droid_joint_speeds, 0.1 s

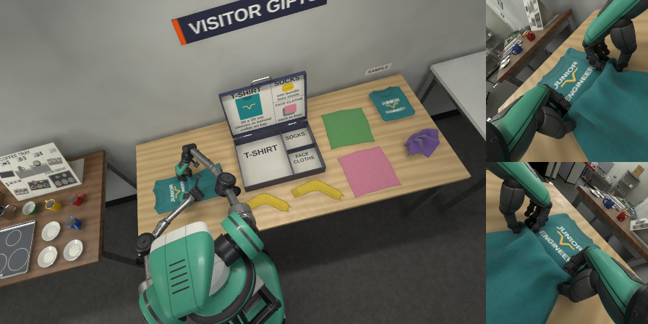R joints 77 21 -52 31 92 -84 -81, 632 -192 818, -7 2 -100, 12 99 1, 17, tips 16 28 125, 21 58 125, 4 61 125, -13 55 122, -28 59 109. L joints 87 -10 -98 70 -132 99 -54, 501 -124 818, 5 -5 -100, -74 -67 -1, 16, tips 16 -30 125, 21 -59 126, 4 -63 125, -12 -58 122, -27 -59 109. Torso joints 219. Base. Camera -269 -167 2270, 44 -20 -87, -65 -75 -16

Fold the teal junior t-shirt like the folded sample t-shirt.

[0.00, -0.01, 0.00, -0.01, 0.00, 0.00, -0.01, 0.92, -0.009, 0.013, 0.001, 0.001, -0.018, 0.004, 0.000, -0.020, 0.006, 0.000, -0.026, 0.003, -0.001, -0.016, 0.000, 0.00, 0.00, 0.00, 0.00, 0.00, 0.00, 0.00, 1.00, 0.000, 0.000, 0.000, 0.000, 0.010, -0.001, 0.000, 0.015, -0.001, 0.000, 0.016, 0.000, 0.005, 0.016, 0.000, 0.000, 0.000, 0.000, 0.00]
